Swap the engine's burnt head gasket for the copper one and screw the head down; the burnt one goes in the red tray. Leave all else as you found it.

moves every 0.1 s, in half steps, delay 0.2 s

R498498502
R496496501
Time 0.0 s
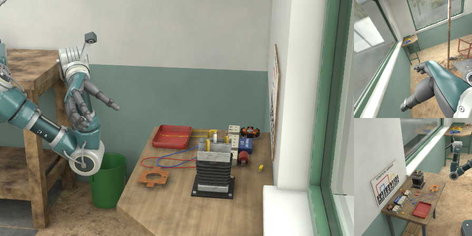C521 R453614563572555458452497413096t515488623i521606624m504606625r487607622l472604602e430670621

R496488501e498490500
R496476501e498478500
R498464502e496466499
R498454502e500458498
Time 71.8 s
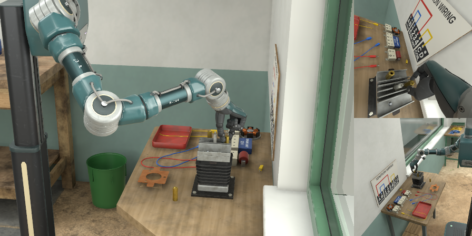C521 R537661635496600499585504553008t515531624i517562625m507545563r490543556l478542551e448623583

R498500502497618507500t500499500r500499506l501498505
R496498503498624502500m499501504r500499505l500500503
R494498503497624496500m499500502r500499505l500500503
R494500503493624493500m500500502r500499503
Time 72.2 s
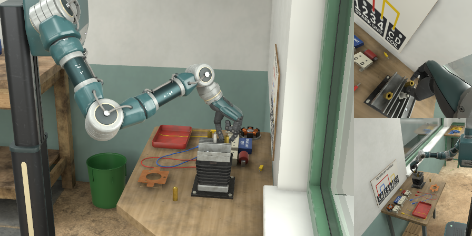C521 R537661636493600503593507464009t515530624i516564625m506545570r490541563l478540557e449632596

R494502503491624493500m500500502r500500502e543512607
R495500505491608497500l501500501
R495498505494584499500m500500502
R495498505496554501500e522496563
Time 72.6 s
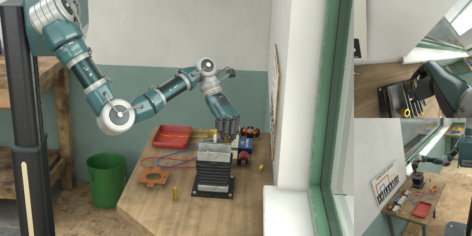C521 R537661636500600502546502411009t515530624i516564625m506545572r490540565l478540559e456635616

Rm500499501l500499501
R496500503498506502500m500499501
hold
hold
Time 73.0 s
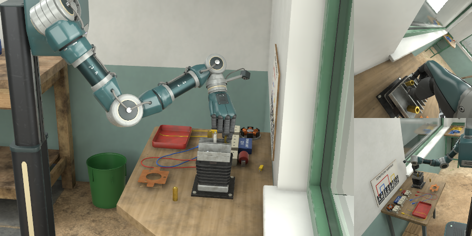C521 R537661636500600500523500403009t515530624i516564625m506544573r490541566l478539560e459635624

hold
hold
R496498503500498498500t500502500i500498500
R498498502500496498500t500504500i500497500
R498500502500494500500i500497500
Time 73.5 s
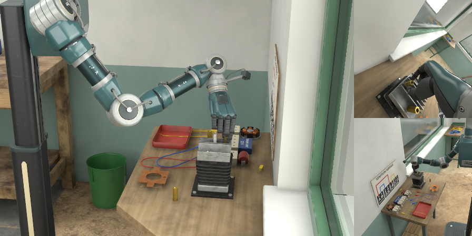C521 R537661636500600500524500403008t515530624i516563625m506544574r490541566l478539560e459635624

R498500502500490500500t500503500i500496500
R498498502500472500500t499503500
R498498502500446500500t500504499i500496499l501500499
R498498500500414500500t501510497i502490496m500500497r500500497l501501498
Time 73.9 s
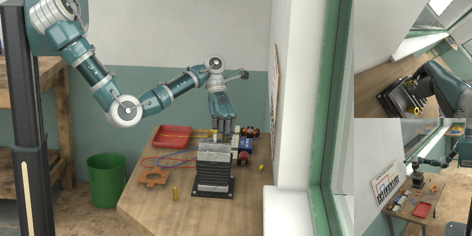C521 R537661636500600500533500406004t515534624i515561626m506544574r490541566l478539560e458636622

R498498500500390498500t502515495i503484494l501500497e453498392
R498498500500376498500m500500497r500500497l501500497
R500498502500374498500t501516495m500500497r500500497l501500497
R500498502500374500500m500500497
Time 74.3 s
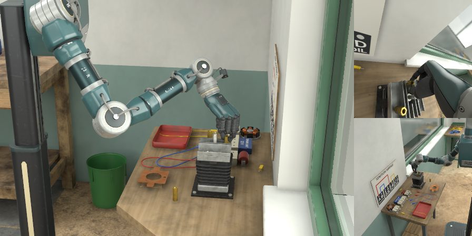C521 R537661636500600500587500451002t516535624i516559625m507544571r490540563l479539557e449635602

R500498502500376500500m500500497r500500497l500500498
R500498502502382500500m500500497l500500498
R500498502504390499500m500500497r500501497l500500498
R500498502502394500500e533444467
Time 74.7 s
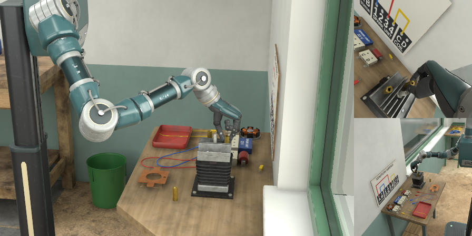C521 R537661636499600499594501535001t516536624i516559625m507544567r490540560l479539554e446625584

R502498502502396500500t501515494m500500497r500501498l500501498
R502500502502394500500
R500500502502388500500
R500500502502384500500m500501499r500501499l500501499
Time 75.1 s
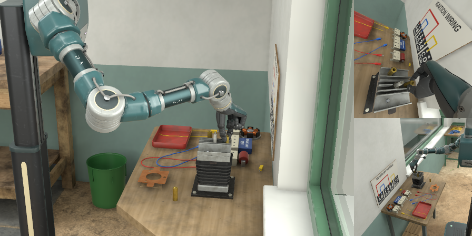C521 R537661635500600499546501589001t516535624i516559625m507544564r490541557l478540552e454616581

R499500504500384502500
R499498504500394502500e586454572
R499498504500434502500
hold
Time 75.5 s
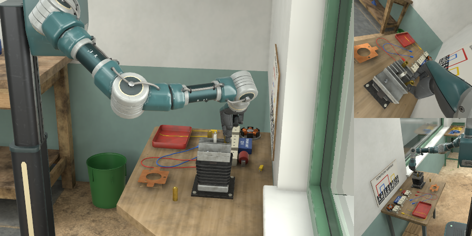C521 R538661635500600500469500595002t517536624i516559625m507545563r490542556l478541551e471609593

hold
hold
R498500502498508500500t499510497i501489497r500501500
R498500502498522500500t500503499i500497499r500501500
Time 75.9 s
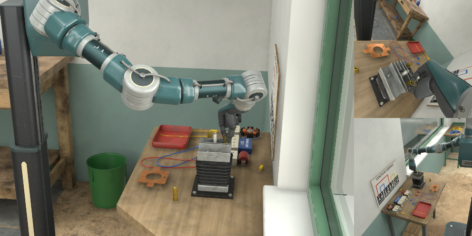C521 R538661635500600501459499591002t517536624i516559625m507545563r490542556l478541551e473607595

R498500502500560500500t500499500i500501500r500499500
R498500500500598500500t500499500i500501500r500499500
R496498499500616500500t500499500i500502500e416528426
R494498501500618500500t501499500e420524439
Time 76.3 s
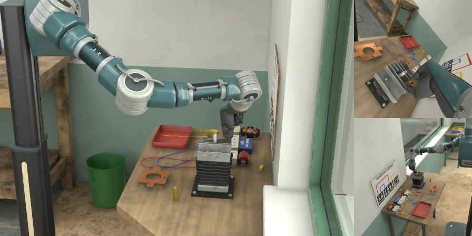C521 R538662636500600500496500600005t516533624i516561625m507545563r490542556l478541551e465612588

R497498507498614500500e428548481
R499498506496610501500e437576522
R501498504495612505500t500499500m500500501
R500498502495614507500m500500502r500500502l500499501e478552544
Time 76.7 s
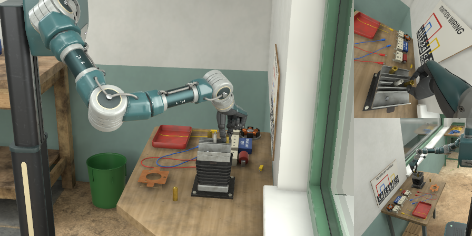C521 R537661636498600499569502572007t517532624i516562625m507545563r490542556l478541551e450621582

R500498502495616509500
R498500502497622507500m500499501l500500501
R498498500498626502500i500501500m500499502r500499501l501500501
R494498503495626497500t499499500m500500502r500499504l500500502
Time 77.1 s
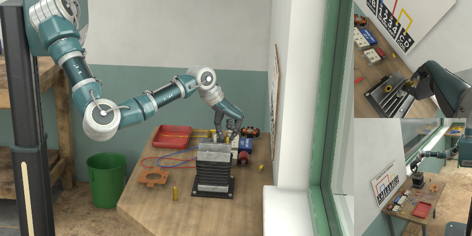C521 R537661636492600501600508498007t517531624i516562625m507545565r490542558l478540552e448631593

R494500503493626493500i499501500m500498504r500499504l501499505
R493500505491628493500m500498504r500499504e544506604
R495500505491618497500t499499500i499501500m500498504l500500503e553490597
R497498505494596499500m500500502r500500502l500500502e543490597
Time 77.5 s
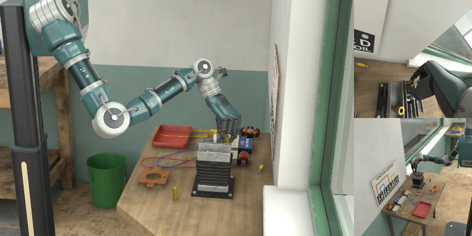C521 R537661636499600503562503421008t516531624i515563625m507542569r491540562l479539556e453637613

R496500503496566501500m500500502r500500502l500500502e520500602
R492500503496534503500m499500502
Rr499500502l500500501
Rm500501502
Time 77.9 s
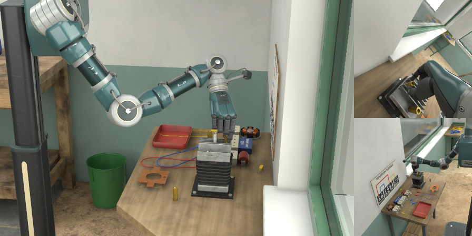C521 R537661636501600501516501401008t516530624i515565625m507542571r491540565l479539559e458636631

hold
Rt499503500i500496500m500502502l501500501
R499498504500498500500t500504500i501495500
R499498504500496500500t500504500i501495500
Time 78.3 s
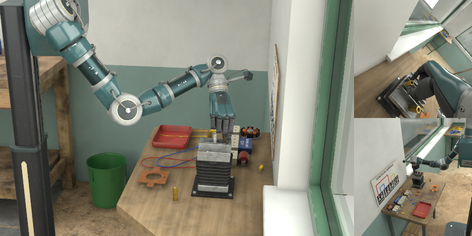C521 R537661636500600500516500401008t515530624i515564625m507543573r490540566l479539559e458636631

R498498502500494500500t500503500i501496500
R498498502500484500500t499500500i500497499
R498498502500464500500t500506498i501491497m500500498r500500498l500500499
R498498500500436500500t501513496i502486495m500500497r500500497l500500497
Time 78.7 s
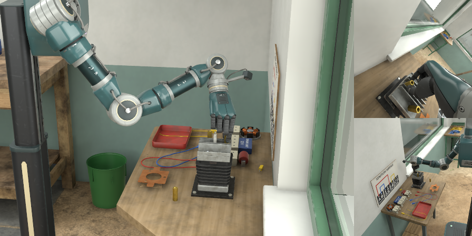C521 R537661636500600500521500402004t515534624i516561626m506544574r490540566l479539560e457636630

R500498500500406498500t502515495i503484494m500500497
R500498500500384498500i503483494m500500497r500500497l501500497
R500498502500376498500t502515495m500500497r500500497
R500498502500374500500m500500497l501501498
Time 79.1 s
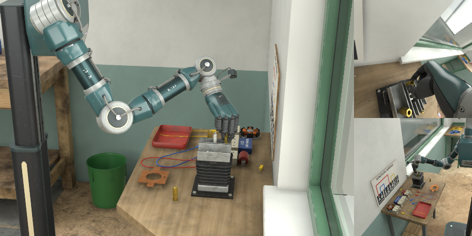C521 R537661636500600500573500432002t515535624i516558625m506544571r490540563l479540557e449639615

R500498502500374500500m500500497r500500497l500500498
R500498502502376500500
R500498502502380500500t501516494m500500497r500501497l500500498
R500498502502386500500
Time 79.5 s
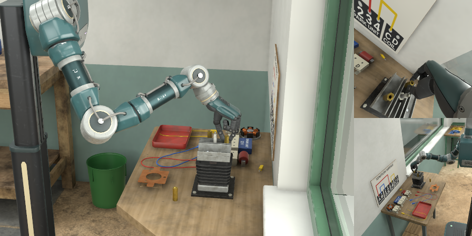C521 R537661636499600499599501514002t516535624i516558625m506544567r490540560l479540554e443633593

R500498502502388500500m500500497r500501498l500501498
R501498504502390500500e556434469
R500500502502388500500e573430487
R500500500502384500500t501516495i503485494m500501499r500501499l500501499
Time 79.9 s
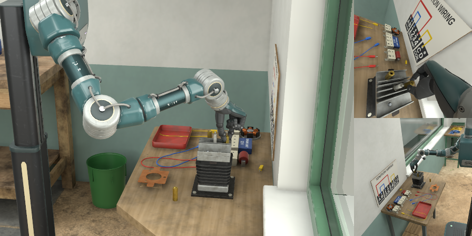C521 R537661636500600499559501581002t516534624i516558625m507544564r490541557l478541552e451621583

R498500502502380502500
R498500502500378502500
R498500502500408500500t500515495r500501499
R496498503500456500500
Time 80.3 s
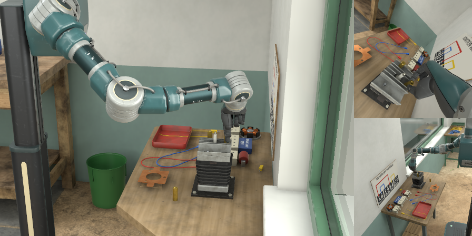C521 R538661636500600500480500598002t516535624i517559625m507545563r490542556l478542551e468611592

hold
hold
R498500500498508502500t500513495i501485494
R498500502498522500500t500506498i500493498
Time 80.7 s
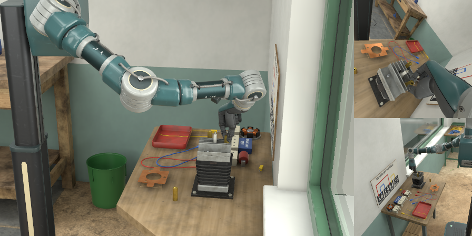C521 R538661636500600501462499592002t516535624i517559625m507545563r490542556l478542551e472609595

R498500500498558500500t501500500i501500500
R498500500500596500500t501499500i501501500
R498500500500614500500t500499500i500502500e417532434
R496498503500614500500t500498500i499501500
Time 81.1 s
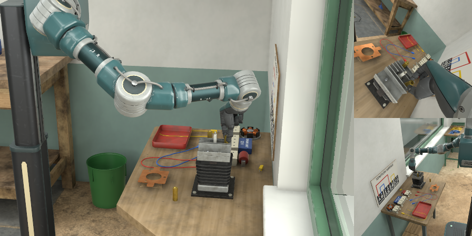C521 R538662635499600500509500600005t515534624i518561626m507545563r490542556l478542551e464613588

R496496503498610500500t501497500i500501500e434528466
R497498505496608501500i500501499
R499498504496606503500t500499500m500500501r500500501
R499498506497606507500t499499500i499501500m500499505r500498503l500499501
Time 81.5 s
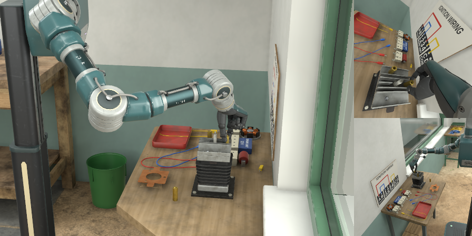C521 R537661635498600499570502571008t516531624i517563626m507545563r490542556l478542551e450619580

R499498504497608509500i498501500m500498507r500498506l501498505
R498500502497614509500m500499508r500499504l500499504
R498498502499618504500m500499504l500499503
R496500503498620498500m500500502r500500502l501499504
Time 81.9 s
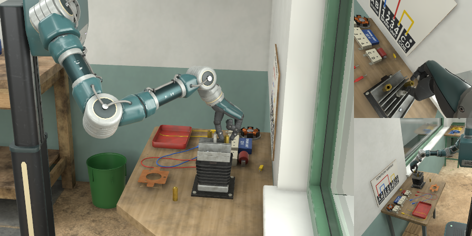C521 R537661636493600501600507503009t515530624i516564625m507543570r490540561l478540555e449626587

R494500503495622495500m500500502l501499504
R492500503491622493500r500500502
R495500505491612495500r500500502
R495500507494590499500m499500501r500500502l500500501
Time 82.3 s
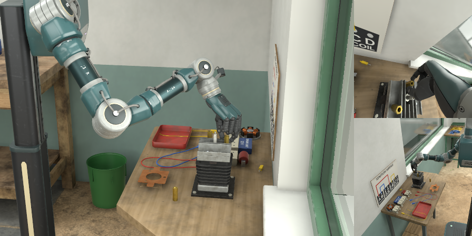C521 R537661636498600503568504427009t515530624i515564625m507543573r490540563l479539559e454634606

R495500505496564501500r500500502
R494498503496532503500
R496500503498510502500
hold
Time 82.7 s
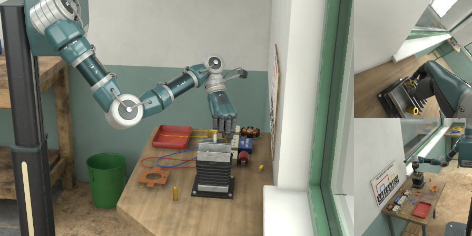C521 R537661636500600501527500404009t515530624i515564625m506543574r490540565l479539560e460634620

hold
R498498502498498500500t500503500i500497500
R498500502498496500500i500496500
R498500502500494500500t500503500
